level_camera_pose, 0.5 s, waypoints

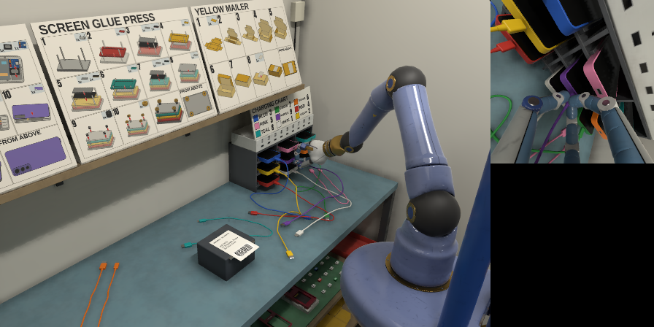R 196 671 1375, -62 53 58, 40 -42 82, 3, tips 0 -13 146, 3 1 139, -11 6 145. Base. Camera 759, 0 45 89, 100 0 0
R549668594438553558540458582003t500500500i500500500m500500500 B500500500

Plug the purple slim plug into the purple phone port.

R549668594437553558540458582000t500512494i498498499m513489492
